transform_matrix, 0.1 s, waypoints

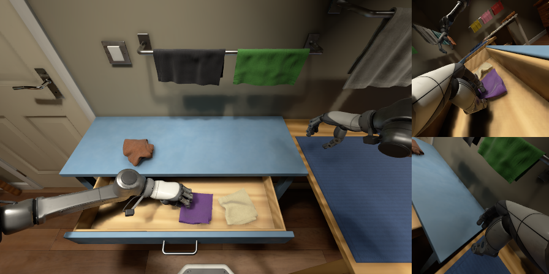R 550 -405 952, 10 5 -99, 88 47 11, 47, tips 13 19 134, 25 82 136, 7 83 135, -11 83 131. L 400 87 735, 0 -38 -93, -1 93 -38, 16, tips 16 -35 134, 25 -66 136, 6 -67 135, -11 -68 132. Base. Head 0 47. Camera 134 -1 1412, 68 0 -73, 0 -100 0
right matrix: -0.469 0.878 0.096 0.550 0.883 0.466 0.052 -0.405 0.001 0.109 -0.994 0.952; gripper: 0.047; thumb: 0.013 0.019 0.134; index: 0.025 0.082 0.136; middle: 0.007 0.083 0.135; ring: -0.011 0.083 0.131
left matrix: -1.000 -0.007 0.004 0.400 -0.007 0.925 -0.379 0.087 -0.001 -0.379 -0.925 0.735; gripper: 0.016; thumb: 0.016 -0.035 0.134; index: 0.025 -0.066 0.136; middle: 0.006 -0.067 0.135; ring: -0.011 -0.068 0.132
base: 0.000 0.000 0.000
head: -0.001 0.820

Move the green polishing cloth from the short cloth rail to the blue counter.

right matrix: -0.469 0.878 0.096 0.550 0.883 0.466 0.053 -0.406 0.001 0.109 -0.994 0.952; thumb: 0.014 0.020 0.134; index: 0.025 0.081 0.135; middle: 0.007 0.081 0.135; ring: -0.011 0.082 0.131
left matrix: -1.000 -0.006 0.003 0.400 -0.007 0.922 -0.387 0.090 -0.001 -0.387 -0.922 0.734; gripper: 0.020; thumb: 0.015 -0.032 0.134; index: 0.025 -0.070 0.136; middle: 0.006 -0.070 0.135; ring: -0.011 -0.070 0.132
head: -0.003 0.821
